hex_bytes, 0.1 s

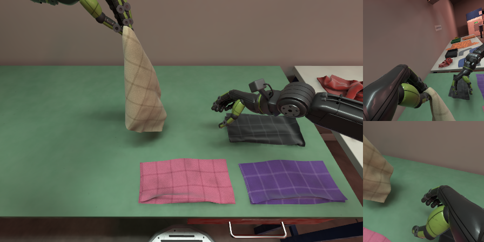R 123 439 369, -58 81 -11, -14 3 99, 60, tips 15 9 125, 21 84 126, 4 84 125, -13 85 122, -28 87 109. L -126 183 417, 55 84 -3, -71 44 -55, 0, tips 14 -36 125, 21 -49 125, 4 -49 126, -13 -47 122, -27 -49 110. Base. Head 0 52. Camera 1402, 0 78 62, 100 0 0

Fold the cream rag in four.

7F98147E280D8857E160A80080080080080080080080080080080080080080080081781D7EF7B683F8A0FFF800800800800800800800800800800800800800800800800800800800800
